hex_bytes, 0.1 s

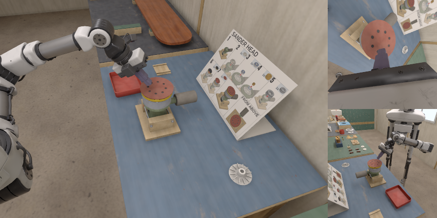R -45 483 592, 58 82 4, 81 -57 -14, 0. Base. Camera 1512, 2 73 69, 100 -3 0

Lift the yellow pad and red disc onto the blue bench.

81E7B07D671D7E87EDC37800800800
